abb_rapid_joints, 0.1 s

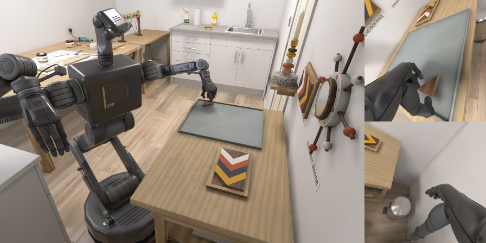R joints 126 88 -73 132 -84 97 -136, 331 -340 259, 0 0 -100, 100 0 0, 96, tips 15 -12 123, 21 106 124, 4 106 125, -13 107 122, -28 104 102. L joints 125 139 -100 113 100 -79 -44, 185 553 34, 0 -1 -100, -95 33 0, 30, tips 16 -16 107, 16 -78 107, 7 -43 74, -10 -40 66, -21 -39 60. Torso joints 211. Base. Camera 964 -464 663, -59 61 -53, 71 71 2
T_ROB_R: MoveAbsJ [125.9,88.0,-72.6,131.9,-84.0,97.1,-135.8], vmax, fine, tool0;
T_ROB_R: g_MoveTo 96.0;
T_ROB_R: Set_thumb [15.0,-12.0,123.1];
T_ROB_R: Set_index [21.1,105.6,124.2];
T_ROB_R: Set_middle [4.0,106.3,125.3];
T_ROB_R: Set_ring [-12.5,106.7,121.6];
T_ROB_R: Set_little [-28.1,104.4,102.2];
T_ROB_L: MoveAbsJ [125.0,139.1,-100.1,112.7,100.0,-79.3,-44.4], vmax, fine, tool0;
T_ROB_L: g_MoveTo 29.7;
T_ROB_L: Set_thumb [15.7,-15.8,106.9];
T_ROB_L: Set_index [16.1,-77.6,107.2];
T_ROB_L: Set_middle [6.5,-43.3,73.9];
T_ROB_L: Set_ring [-9.6,-40.4,65.9];
T_ROB_L: Set_little [-21.5,-39.4,59.8];
Set_torso [211.0];
Set_base [0.0,0.0,0.0];

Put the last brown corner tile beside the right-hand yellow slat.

T_ROB_L: MoveAbsJ [125.2,139.8,-102.5,112.2,98.9,-77.5,-46.1], vmax, fine, tool0;
T_ROB_L: Set_thumb [15.6,-15.5,106.8];
T_ROB_L: Set_index [15.7,-77.6,107.0];
T_ROB_L: Set_middle [6.5,-43.4,73.6];
T_ROB_L: Set_little [-21.8,-39.6,59.3];
Set_base [-0.1,-0.2,0.0];
